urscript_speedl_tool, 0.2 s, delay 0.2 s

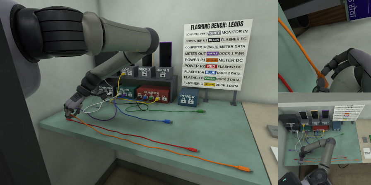R -314 316 618, -38 90 20, -47 -1 -88, 1, tips 14 28 91, 15 46 92, 6 37 54, -8 36 48. Base. Camera 362, -2 33 95, 100 5 0

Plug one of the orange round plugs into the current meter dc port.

speedl(in_tool([-0.035, -0.090, -0.109, 0.18, 0.00, 0.70]), a=5)
rq_move(255)
set_thumb([0.000, 0.000, 0.000])
set_index([0.004, -0.006, -0.007])
set_middle([0.000, 0.000, 0.000])
set_ring([0.000, 0.000, 0.000])
set_base([0.000, 0.000, 0.00])
